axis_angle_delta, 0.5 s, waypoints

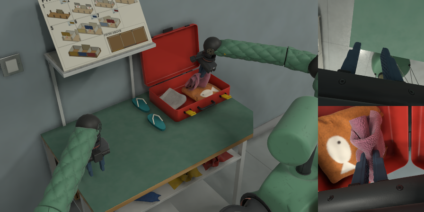R 945 -331 927, 37 0 -93, 93 1 37, 9. L 616 433 942, 0 0 -100, 1 -100 0, 37. Camera -407 791 1978, 69 -43 -58, -55 -83 -3

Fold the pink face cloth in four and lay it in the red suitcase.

right position: -4.0 -0.1 -3.2; rotation: 0.07 -1.00 -0.02 3.7; gripper: 0.5
left position: 0.0 0.0 0.0
